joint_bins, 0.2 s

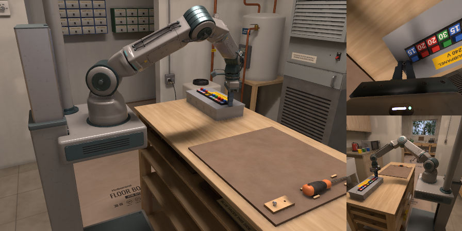R joints 24 58 46 83 -45 59 -122, 656 39 79, 1 0 -100, 41 91 1, 10. Torso joints 529. Base. Camera -120 -970 521, 39 84 -38, 91 -42 0

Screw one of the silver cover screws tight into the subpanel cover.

118 121 110 128 146 120 206 0 128 128 128 128
